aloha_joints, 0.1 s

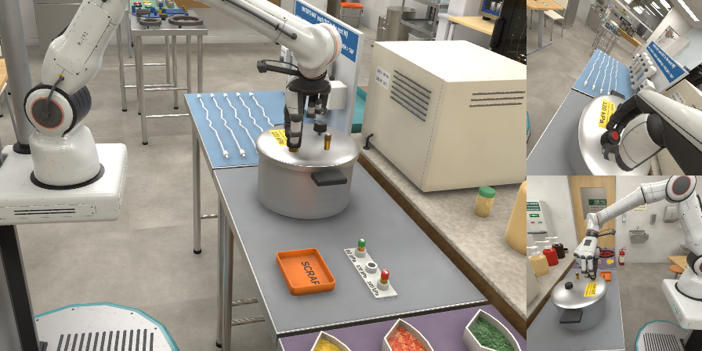R joints 13 24 90 14 86 -132, 618 10 221, -1 0 -100, 17 99 0, 27, tips 22 40 176, 34 88 178, 9 89 178, -14 57 85, -30 57 76. Torso joints 521. Base. Camera 333 -1186 735, 15 87 -46, 99 -15 5
[0.220, 0.426, 1.574, 0.241, 1.504, -2.311, 0.20, 0.022, 0.040, 0.176, 0.034, 0.088, 0.178, 0.009, 0.089, 0.178, -0.014, 0.057, 0.085, -0.030, 0.057, 0.076, 0.521, 0.000, 0.000, 0.000]

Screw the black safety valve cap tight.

[0.223, 0.281, 1.780, 0.446, 1.140, -1.937, 0.09, 0.023, 0.062, 0.170, 0.032, 0.077, 0.175, 0.008, 0.077, 0.173, -0.014, 0.058, 0.081, -0.030, 0.058, 0.073, 0.521, 0.000, 0.000, 0.000]
